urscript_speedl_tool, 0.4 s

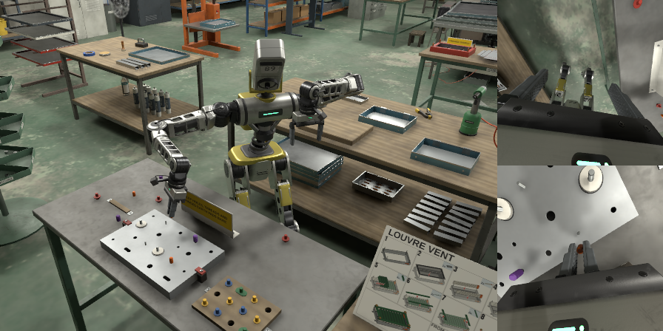R -305 967 1311, -23 97 -13, -48 0 87, 12. L 232 739 1495, 0 100 0, -94 0 -33, 110. Base. Camera 1051, 0 50 87, 100 0 0

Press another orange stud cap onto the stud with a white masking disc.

speedl(in_tool([0.037, -0.002, 0.013, 0.00, 0.00, 0.00]), a=5) # right
rq_move(255) # right
speedl(in_tool([0.000, 0.000, 0.000, 0.00, 0.00, 0.00]), a=5) # left
rq_move(0) # left
set_base([0.000, 0.000, 0.000])
